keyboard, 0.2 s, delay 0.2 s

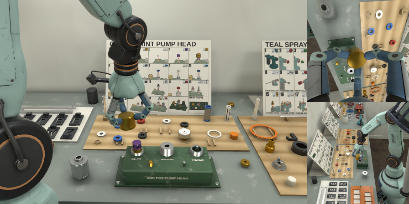R -75 361 619, -5 99 15, 59 -9 80, 39, tips 0 -30 133, 22 12 132, -23 13 132. Base. Camera 501, 0 45 89, 100 0 0

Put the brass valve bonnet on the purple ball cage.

> d4 f4 s4 x15
